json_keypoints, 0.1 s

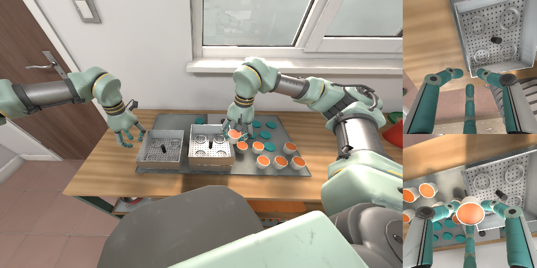R 424 -261 897, 0 0 -100, 88 48 0, 47, tips 0 -30 146, 28 16 146, -28 16 146. L 525 142 879, 0 0 -100, 1 -100 0, 30, tips 0 23 147, 20 -12 147, -20 -11 146. Base. Camera 102 -24 1296, 66 -19 -73, -28 -96 0
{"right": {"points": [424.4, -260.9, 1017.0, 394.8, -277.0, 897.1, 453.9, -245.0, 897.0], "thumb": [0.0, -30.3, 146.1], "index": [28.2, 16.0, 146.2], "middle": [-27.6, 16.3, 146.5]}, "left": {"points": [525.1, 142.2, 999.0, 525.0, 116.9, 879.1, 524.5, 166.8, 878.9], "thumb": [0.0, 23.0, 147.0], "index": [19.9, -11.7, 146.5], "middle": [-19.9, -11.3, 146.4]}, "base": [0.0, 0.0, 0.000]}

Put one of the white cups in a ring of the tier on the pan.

{"right": {"points": [413.9, -215.3, 1018.0, 390.9, -226.6, 897.9, 437.1, -202.2, 898.1], "thumb": [0.0, -17.7, 141.7], "index": [11.9, 7.4, 140.1], "middle": [-10.0, 6.9, 139.5]}, "left": {"points": [525.3, 142.2, 999.0, 525.1, 116.7, 879.1, 524.6, 167.1, 878.9], "index": [19.8, -12.1, 146.6], "middle": [-20.2, -11.4, 146.6]}}
